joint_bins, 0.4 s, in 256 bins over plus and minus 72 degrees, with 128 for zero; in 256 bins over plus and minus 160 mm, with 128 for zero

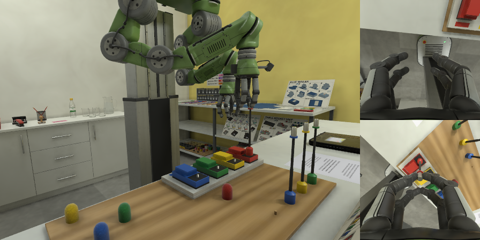R joints -33 -31 92 53 117 152 -166, 389 6 986, 0 0 -100, 72 -70 0, 5, tips 18 -10 146, 18 11 146, -18 6 145, -18 -4 145. L joints -8 -66 52 123 54 -141 150, 221 180 916, 0 0 -100, -4 -100 0, 49, tips 18 33 147, 18 -32 147, -18 -32 147, -18 32 147. Torso joints 755. Base. Camera 727 -676 1057, -68 71 -17, 72 69 -3

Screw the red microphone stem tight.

125 136 114 139 113 145 195 0 128 120 133 128 138 136 128 138 136 128 118 136 128 128 128 128 128 128 128 100 128 128 128 128 128 128 128 128 128 128 128 128 128 128 128 128
